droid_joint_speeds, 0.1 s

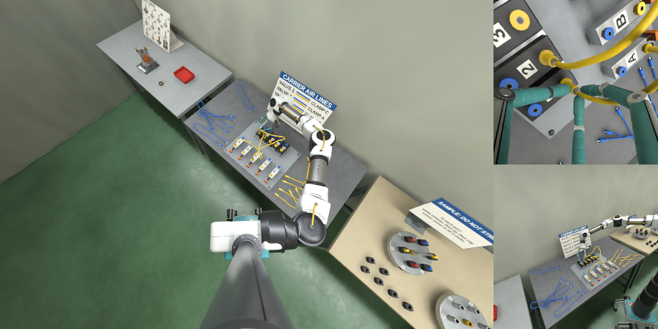R joints 83 27 -101 57 119 -66 -51, 699 -126 101, -5 45 -89, 30 86 42, 10, tips 0 -15 198, 9 8 200, -3 7 197. Torso joints 504. Base. Head -2 69. Camera 36 -10 1143, 36 -1 -93, -4 -100 0

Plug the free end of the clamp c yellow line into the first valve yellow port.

[0.00, -0.01, 0.00, -0.01, 0.00, 0.00, 0.00, 0.88, 0.000, -0.042, 0.009, 0.030, 0.012, 0.002, -0.042, 0.024, 0.008, 0.000, 0.000, 0.000, 0.00, 0.00, 0.00]
